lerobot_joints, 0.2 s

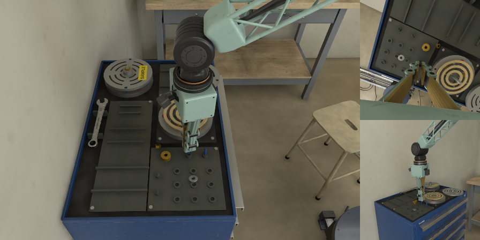R joints 4 48 76 0 55 -20, 956 -67 64, 1 0 -100, 27 -96 1, 6. Torso joints 163. Camera 991 469 763, -1 -67 -74, -100 1 0
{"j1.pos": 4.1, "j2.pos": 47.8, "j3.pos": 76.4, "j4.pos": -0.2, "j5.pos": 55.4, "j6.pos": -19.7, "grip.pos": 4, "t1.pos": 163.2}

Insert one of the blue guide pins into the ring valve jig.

{"j1.pos": 5.0, "j2.pos": 47.1, "j3.pos": 74.9, "j4.pos": -0.1, "j5.pos": 57.8, "j6.pos": -20.6, "grip.pos": 0, "t1.pos": 163.3}
